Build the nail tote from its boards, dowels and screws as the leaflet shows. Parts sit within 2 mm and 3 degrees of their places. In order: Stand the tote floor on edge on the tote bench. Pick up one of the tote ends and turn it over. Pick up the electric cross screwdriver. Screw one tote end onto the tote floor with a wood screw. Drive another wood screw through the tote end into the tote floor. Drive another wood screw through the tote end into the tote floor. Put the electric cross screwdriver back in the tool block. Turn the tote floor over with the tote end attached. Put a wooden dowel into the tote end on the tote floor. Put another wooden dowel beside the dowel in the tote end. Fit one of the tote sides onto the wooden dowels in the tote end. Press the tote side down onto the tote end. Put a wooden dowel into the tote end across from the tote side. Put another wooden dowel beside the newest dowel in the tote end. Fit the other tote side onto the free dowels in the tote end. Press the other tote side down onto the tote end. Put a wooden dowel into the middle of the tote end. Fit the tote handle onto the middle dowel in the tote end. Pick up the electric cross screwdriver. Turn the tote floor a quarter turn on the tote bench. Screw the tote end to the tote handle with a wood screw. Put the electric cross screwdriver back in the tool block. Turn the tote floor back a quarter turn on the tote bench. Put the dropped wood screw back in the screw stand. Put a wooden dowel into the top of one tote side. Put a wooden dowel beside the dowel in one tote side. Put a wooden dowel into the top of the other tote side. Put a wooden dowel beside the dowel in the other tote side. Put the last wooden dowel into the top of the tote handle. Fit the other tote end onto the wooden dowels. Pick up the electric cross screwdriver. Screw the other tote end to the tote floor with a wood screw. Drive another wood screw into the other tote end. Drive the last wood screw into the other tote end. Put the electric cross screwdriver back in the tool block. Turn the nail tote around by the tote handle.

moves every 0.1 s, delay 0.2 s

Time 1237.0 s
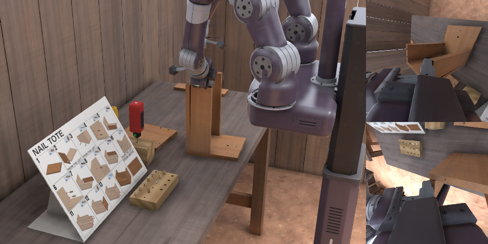C525 R507658661494586449510551585000e546552676 L520658662528564572478577440000e517555607

R500514501 L500514502
R498514502 L498515503
R497514503 L497514503
R499514502 L499514502
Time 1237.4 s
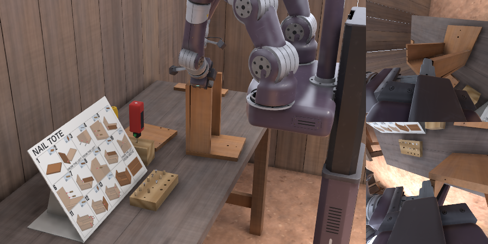C525 R507658661494586449510551586000e546552676 L520658662528564572478577440000e516555607

R502514501 L502515501
R504515500 L504515501
R505515500 L505515500
R503514501 L503514501
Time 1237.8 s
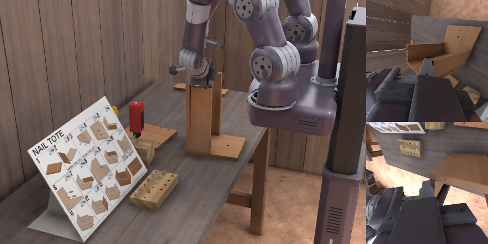C525 R507658661494586449510551585000e546552676 L520658662528564572478577441000e516555607

R500514501 L500514502
R498514502 L498515503
R497514503 L497515503
R496514503 L496514503
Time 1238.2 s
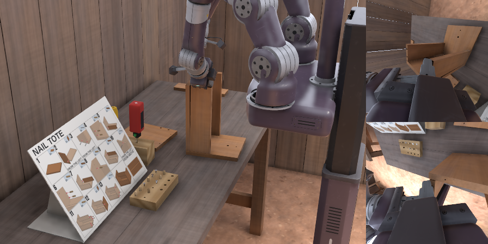C525 R507658661494586449510551585000e546552676 L520658662528564572478577440000e516555607

hold
R496515503 L496515503
hold
hold
